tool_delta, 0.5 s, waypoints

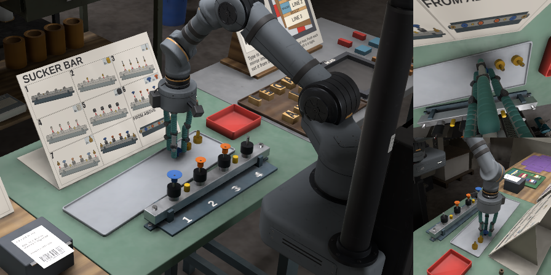R -32 1020 1568, 0 100 0, 16 0 99, 30. Camera 1046, 3 53 85, 100 -5 0

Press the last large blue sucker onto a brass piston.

R497501466500500500499
